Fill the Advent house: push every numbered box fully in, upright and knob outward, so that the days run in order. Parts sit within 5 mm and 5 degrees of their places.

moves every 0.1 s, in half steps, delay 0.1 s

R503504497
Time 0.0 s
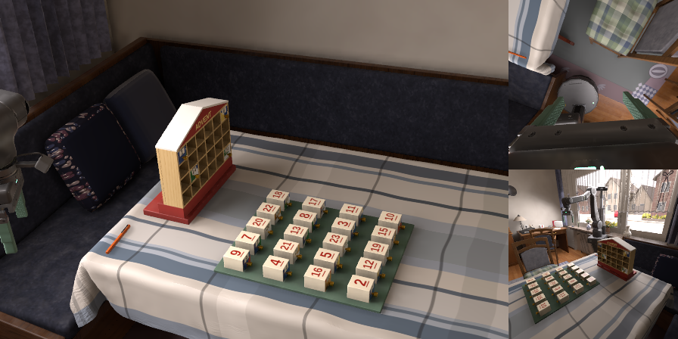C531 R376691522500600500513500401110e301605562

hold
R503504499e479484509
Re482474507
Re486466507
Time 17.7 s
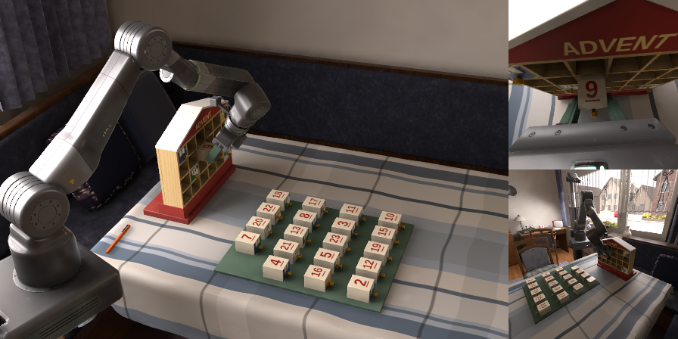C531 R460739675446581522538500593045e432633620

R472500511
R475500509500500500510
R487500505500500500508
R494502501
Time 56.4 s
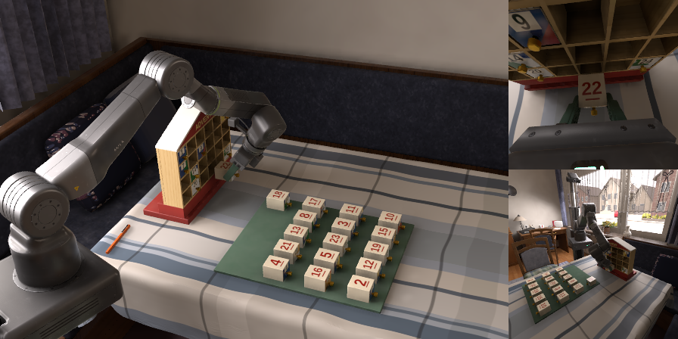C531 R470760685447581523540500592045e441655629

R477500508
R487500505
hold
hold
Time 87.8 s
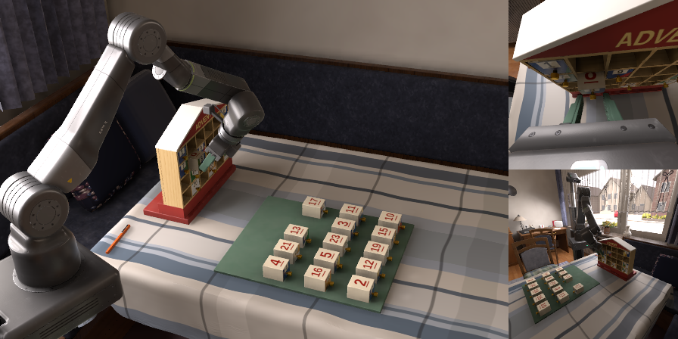C531 R456738662446581523539500592037e430626613

R499500498500500500496
hold
R499502498500500500496
hold
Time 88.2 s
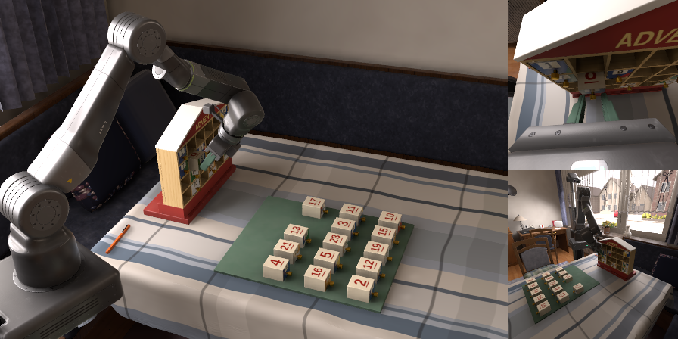C531 R456738662446581523539500592029e430626613

R499500498500500500496
hold
hold
R496502500
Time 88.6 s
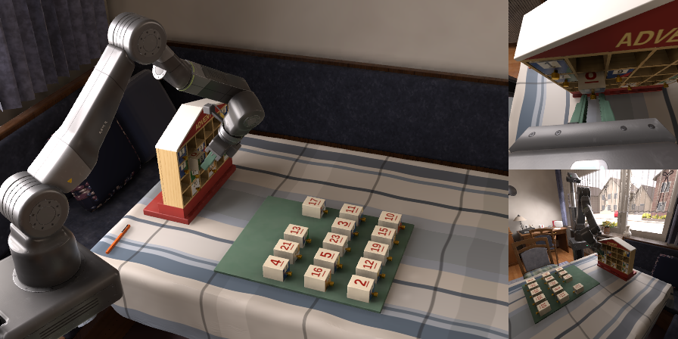C531 R456738662446581523539500592021e430626613

R485502506
R473502510
R470500511
R470500511
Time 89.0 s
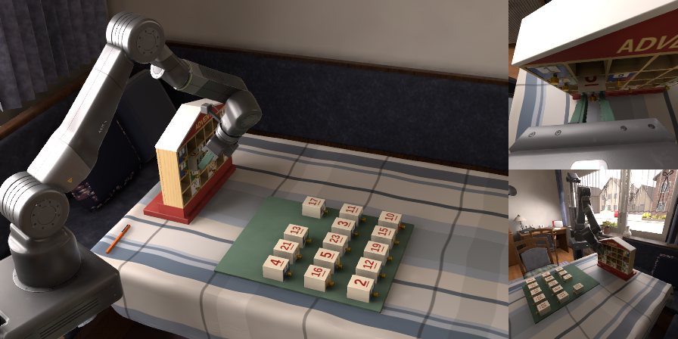C531 R454738663446581523539500592021e429625614

R473500510
R479502507
R488502504
hold
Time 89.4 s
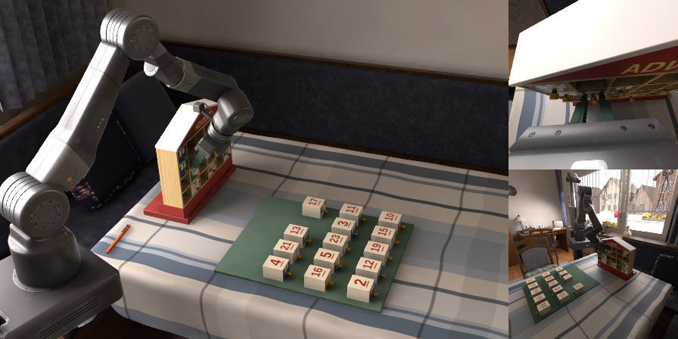C531 R449738665446581523539500592021e426624614

hold
R516500492500500500534
R540500481
R565502468
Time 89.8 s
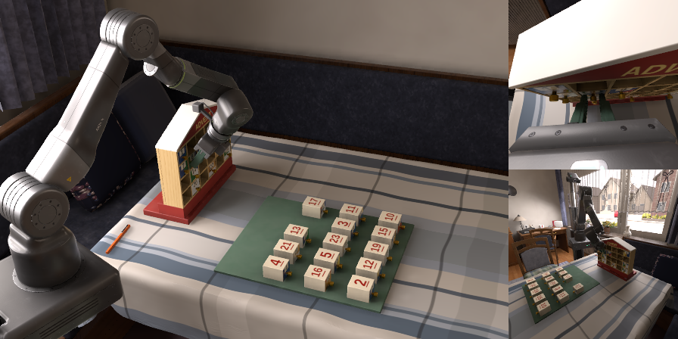C531 R449738665446581523539500592021e426624614

R579500456
R586500445
R587502442
R586502441
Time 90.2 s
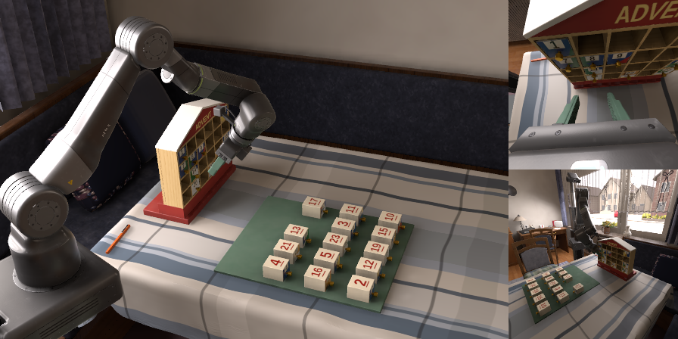C531 R466738656446581523539500592055e436628610

R584504440
R584508440
R582512441
R582516441
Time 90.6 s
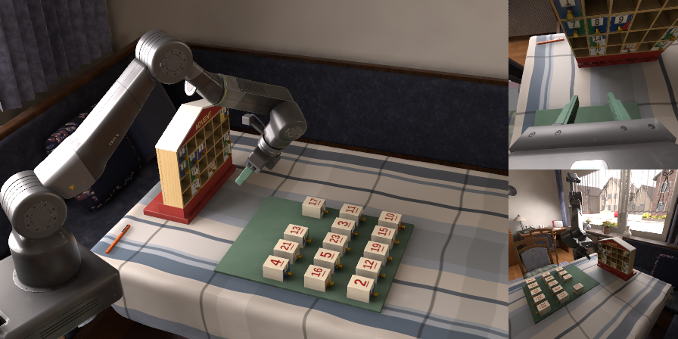C531 R485738643446581523539500592055e447635604

R581520439
R579526440
R576532444501502497500
R571540446
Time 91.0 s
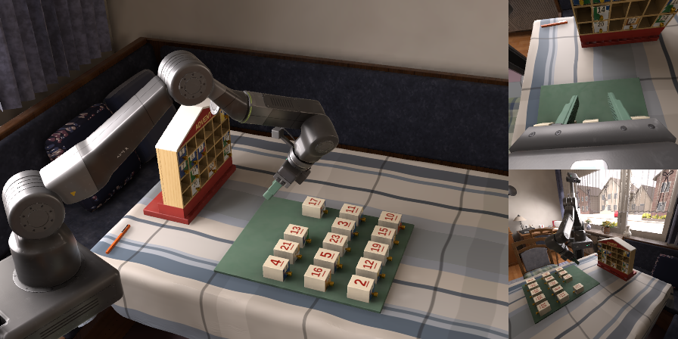C531 R504743630446581523539500592055e458646597

R562548454
R545554465500500500500
R527554479
R512544489
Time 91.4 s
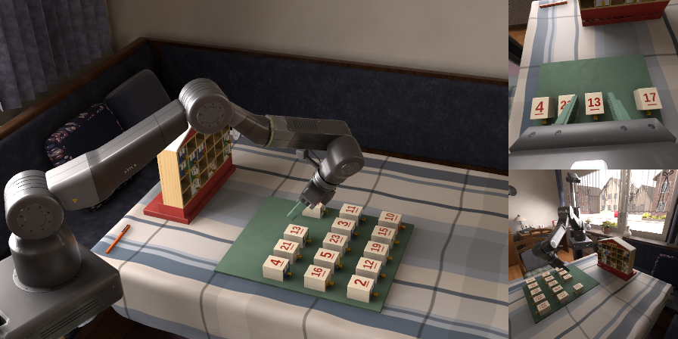C531 R517753620447581524540500592055e467661592

R503534496
R500522500
R498514501
R497506499
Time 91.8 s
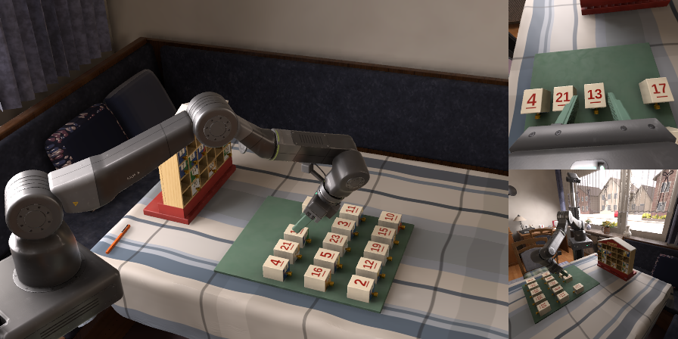C531 R520760618447581524540500592055e470668592

R497502499
hold
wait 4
R496498502
hold
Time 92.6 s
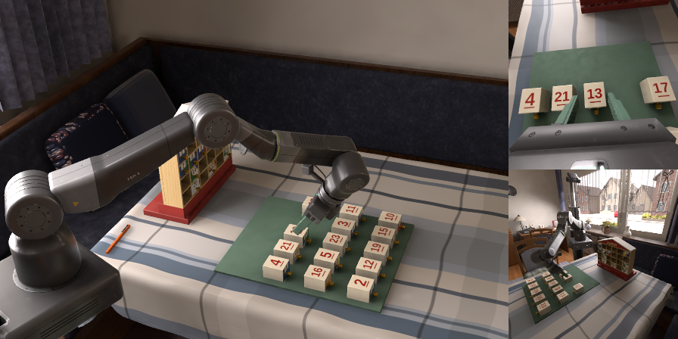C531 R520761618447581524540500592055e470669592

hold
hold
R498518501
R500534504
R498546505
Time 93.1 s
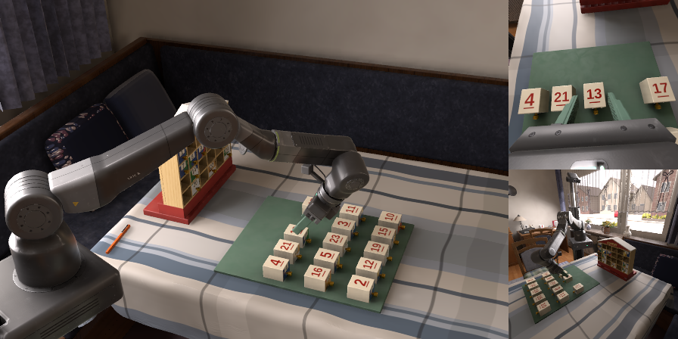C531 R520762618447581524540500592055e470669592

R496548502
R497542499
R500530500
R498514501
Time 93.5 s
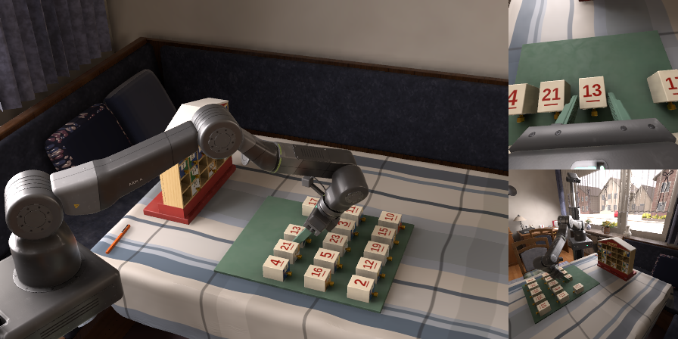C531 R520772619447581524540500592055e472677593

hold
hold
R497500499500498500496
hold
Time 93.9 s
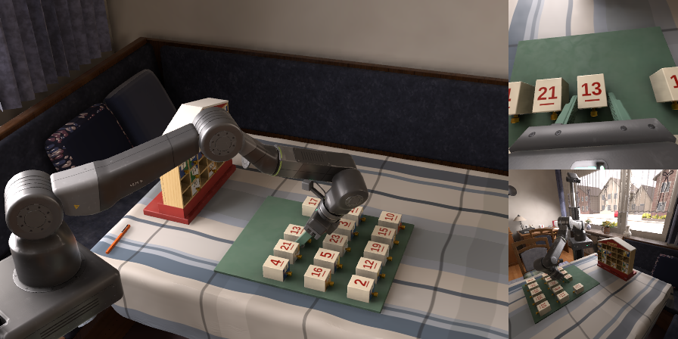C531 R520774619447581524540500592055e472678593

hold
hold
R498500501500500500496
hold
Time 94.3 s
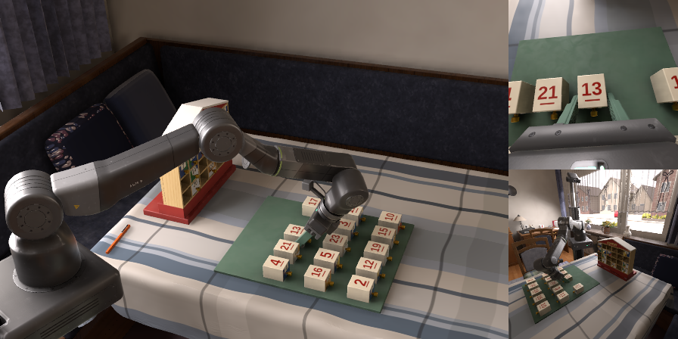C531 R520774619446581523539500592051e472678593

R497500499500500500496
hold
hold
hold
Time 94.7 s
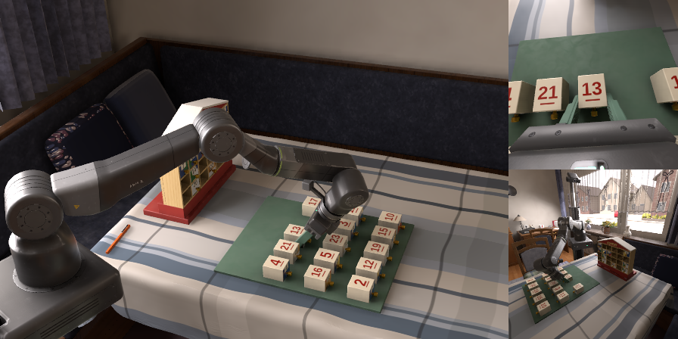C531 R520774619446581523539500592045e472678593

R498478501499500498496
R498452501
R492436502
R483432507
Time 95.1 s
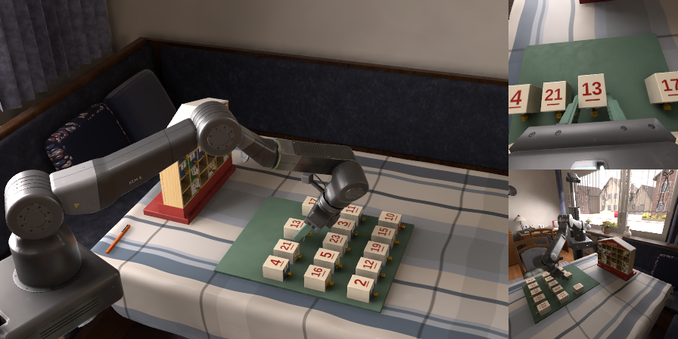C531 R520767619447582523539500592045e471674593

R462438518
R437448527
R415462536
R403472543
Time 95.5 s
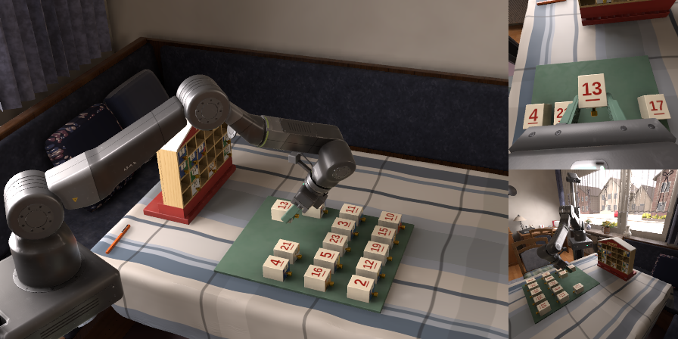C531 R510754624447582523539500592045e465658595

R399482544
R399488544
R397492545501500502500
R398492547
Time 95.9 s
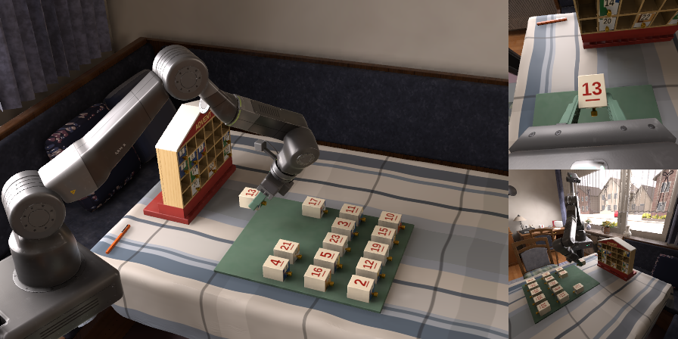C531 R491751632447582523539500592045e454642600

R400492546
R403494543
R413496537
R427498529
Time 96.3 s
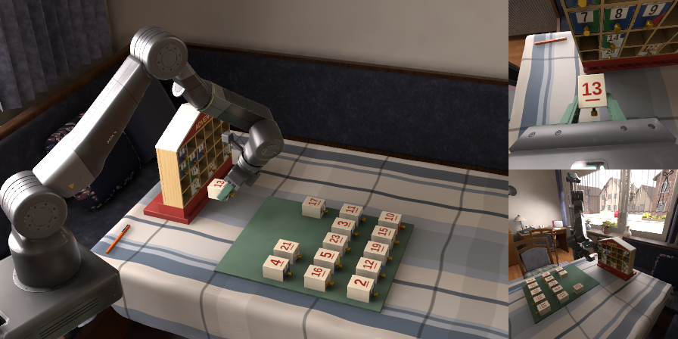C531 R467749643447581523539500592045e442632606

R446498522
R463498515
R475502509
R485502506
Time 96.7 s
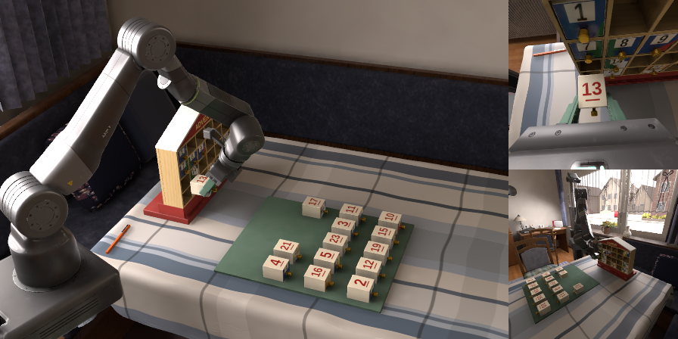C531 R456749648447581523539500592045e436628609

hold
R497500499
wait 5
R499502498
hold
hold
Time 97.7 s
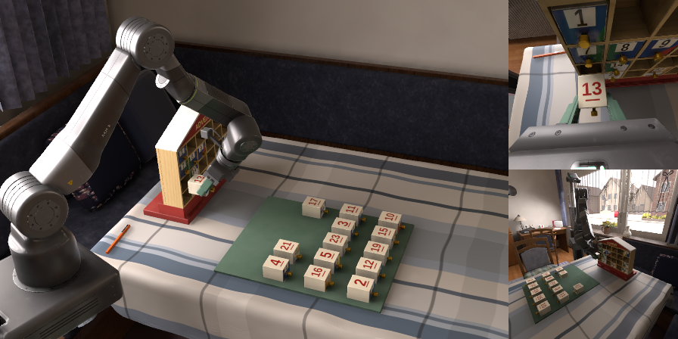C531 R455749648446581523539500592045e435628610

hold
R488500502
R476502506499498498500
R473502510
R478500509
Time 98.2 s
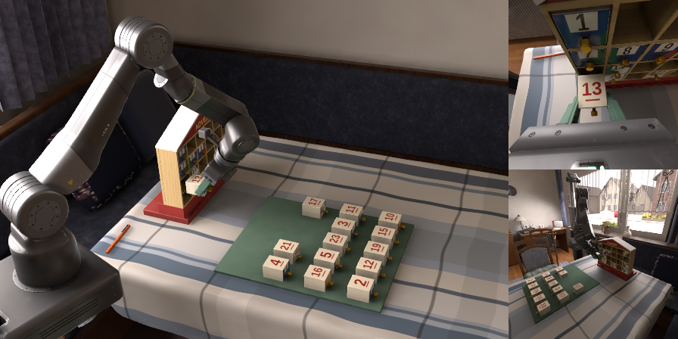C531 R453749649447582523539500592045e433627611

R486500503
hold
hold
R487502505
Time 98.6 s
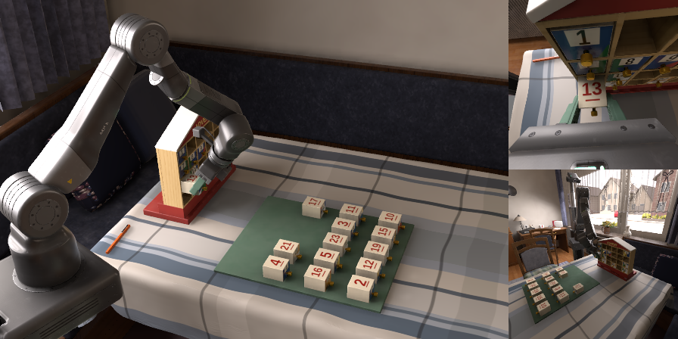C531 R450749650447582522539500592045e432626611

R475502509
R472500511
R475500509501500502510
R483502507501500502508
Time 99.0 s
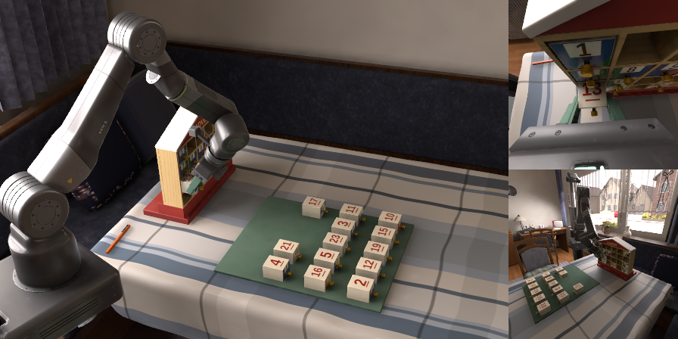C531 R446749652447582522539500592045e430625612

hold
hold
R501500497
R514500493
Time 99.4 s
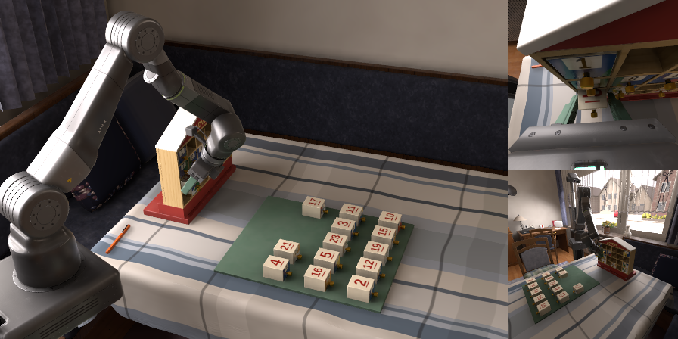C531 R444749653446581522539500592055e429625613

R527502486
R530502484500502500500
R523502488
R512502493
